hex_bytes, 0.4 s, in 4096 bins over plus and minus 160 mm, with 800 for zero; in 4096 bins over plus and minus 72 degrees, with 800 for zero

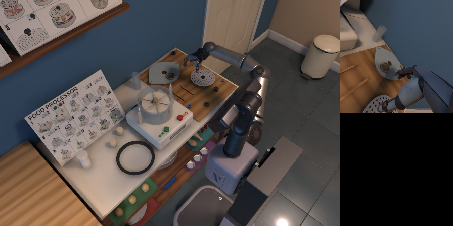R 124 1111 1166, 1 100 -2, -77 2 63, 72, tips 13 -3 104, 20 82 105, 5 82 105, -8 34 55. Base. Camera 1257, 0 80 61, 100 0 0

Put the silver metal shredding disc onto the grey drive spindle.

4B68A4B0F7FE8038561CE800800800800800800800800800800800800800800800
